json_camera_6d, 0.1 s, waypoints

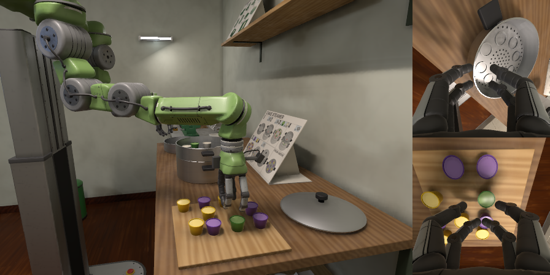R 69 178 649, 1 98 21, 21 20 -96, 50, tips 18 -33 147, 18 33 147, -18 8 147, -18 -8 147. L -262 -31 1569, 40 91 4, 84 -35 -41, 29, tips 18 23 146, 18 -23 146, -18 -23 146, -18 23 147. Base. Camera 1242, -2 -98 -21
{"right": {"position": [0.069, 0.178, 0.649], "rotation": [0.978, -0.055, 0.203, 0.210, 0.205, -0.956], "gripper": 0.050, "thumb": [0.018, -0.033, 0.147], "index": [0.018, 0.033, 0.147], "middle": [-0.018, 0.008, 0.147], "ring": [-0.018, -0.008, 0.147]}, "left": {"position": [-0.262, -0.031, 1.569], "rotation": [0.358, -0.202, 0.912, 0.843, -0.351, -0.409], "gripper": 0.029, "thumb": [0.018, 0.023, 0.146], "index": [0.018, -0.023, 0.146], "middle": [-0.018, -0.023, 0.146], "ring": [-0.018, 0.023, 0.147]}, "base": [0.000, 0.000, 0.000]}

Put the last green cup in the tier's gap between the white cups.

{"right": {"position": [0.070, 0.186, 0.638], "rotation": [0.979, -0.057, 0.197, 0.205, 0.199, -0.958], "gripper": 0.050, "thumb": [0.018, -0.033, 0.147], "index": [0.018, 0.034, 0.146], "middle": [-0.018, 0.008, 0.147], "ring": [-0.018, -0.008, 0.147]}, "left": {"position": [-0.262, -0.031, 1.570], "rotation": [0.358, -0.202, 0.912, 0.843, -0.351, -0.409], "gripper": 0.029, "thumb": [0.018, 0.023, 0.146], "index": [0.018, -0.022, 0.146], "middle": [-0.018, -0.023, 0.146], "ring": [-0.018, 0.023, 0.146]}, "base": [0.000, 0.000, 0.000]}
